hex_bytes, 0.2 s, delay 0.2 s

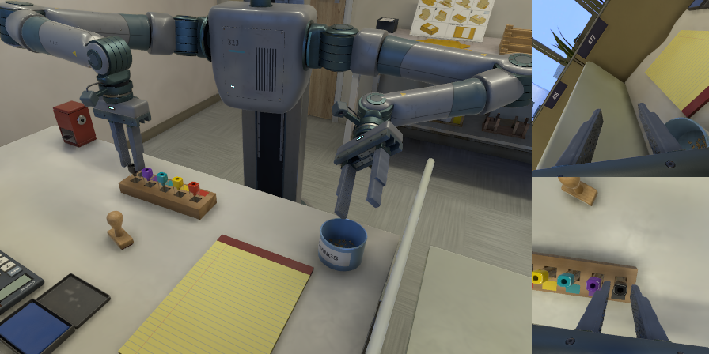R -327 452 756, -1 100 -1, -90 0 44, 34. L 160 375 491, -30 27 -91, -60 69 40, 60. Base. Camera 531, 0 54 84, 100 -1 0

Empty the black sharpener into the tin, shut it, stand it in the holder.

76B8116DC800800800BB2800800800800800800882800800800
